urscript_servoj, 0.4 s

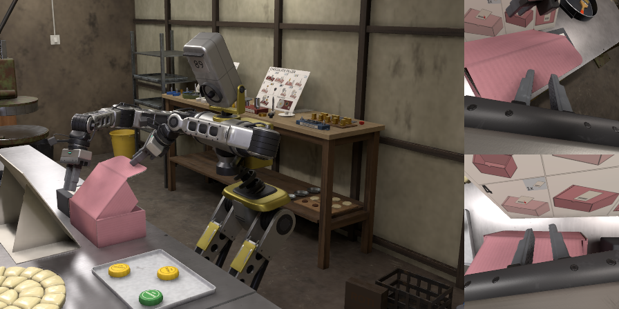R joints 101 10 -94 53 -85 71 36, 636 -26 154, 35 21 -91, 17 -97 -16, 25. L joints 113 53 -94 122 -85 46 38, 442 56 233, 44 -64 -63, -65 -71 27, 25. Torso joints 286. Base. Camera 1215 1656 703, -57 -78 -25, -81 59 0
servoj([1.7667, 0.1685, -1.6429, 0.9266, -1.4865, 1.2431, 0.6244]) # right
rq_move(197) # right
servoj([1.9701, 0.9295, -1.6435, 2.1219, -1.4812, 0.7993, 0.6680]) # left
rq_move(197) # left
set_torso([0.286])
set_base([0.000, 0.000, 0.0000])

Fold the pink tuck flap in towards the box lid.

servoj([1.7015, -0.1235, -1.7738, 0.6520, -1.6127, 1.2440, 0.8226]) # right
servoj([1.9693, 0.9316, -1.6311, 2.1146, -1.4418, 0.8084, 0.6338]) # left
set_base([0.000, 0.000, 0.0001])
